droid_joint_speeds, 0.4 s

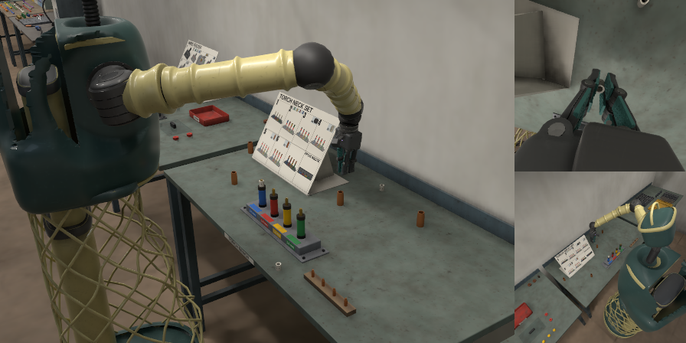R joints 102 30 51 89 107 55 -139, 808 -130 120, -1 9 -100, 16 -98 -9, 12. Torso joints 822. Base. Camera -44 -1700 957, 29 86 -43, 94 -34 -5

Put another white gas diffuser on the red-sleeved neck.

[0.25, 0.23, -0.07, 0.47, -0.11, 0.02, 0.23, 0.94, 0.000, 0.000, 0.000, 0.000]
